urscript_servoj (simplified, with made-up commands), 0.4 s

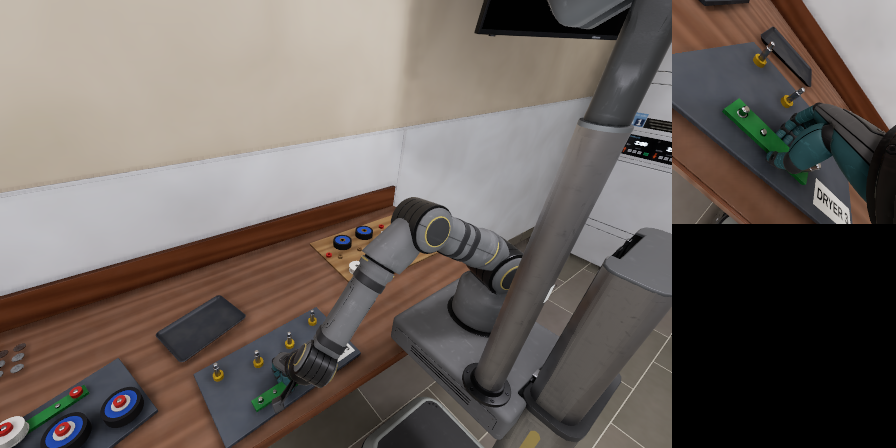R joints -71 51 15 90 114 -55 -55, 224 463 851, 1 -1 -100, 100 4 1, 21, tips 14 23 104, 18 56 105, 4 57 105. Torso joints 587. Base. Camera -183 633 1540, 69 -51 -51, -58 -81 3
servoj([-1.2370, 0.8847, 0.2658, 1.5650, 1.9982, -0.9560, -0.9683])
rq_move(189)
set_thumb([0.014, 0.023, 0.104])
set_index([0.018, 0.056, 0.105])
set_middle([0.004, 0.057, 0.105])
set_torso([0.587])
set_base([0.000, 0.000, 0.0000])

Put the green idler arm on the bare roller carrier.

servoj([-1.2027, 0.7857, 0.2968, 1.6097, 2.0345, -0.9876, -1.0270])
rq_move(176)
set_thumb([0.014, 0.021, 0.104])
set_index([0.018, 0.059, 0.105])
set_middle([0.004, 0.059, 0.106])
